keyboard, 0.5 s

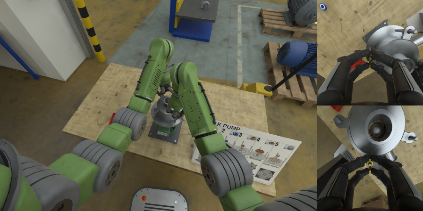R 85 609 365, 0 100 0, 75 0 66, 0, tips 19 -7 146, 18 8 147, -18 7 146, -18 -8 146. L 13 609 501, 1 100 0, 59 -1 -80, 0, tips 19 8 146, 18 -7 146, -18 -8 146, -18 7 146. Base. Head 6 56. Camera 1641, 0 83 56, 100 0 0

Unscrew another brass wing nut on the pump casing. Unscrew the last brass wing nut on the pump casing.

R> r16 s1 e7 z6 thumb 0 -13 4 index 0 18 6 middle 0 15 5 ring 0 -17 6 L> r12 z6 thumb 0 12 4 index -1 -15 5 middle 0 -16 6 ring 0 15 6
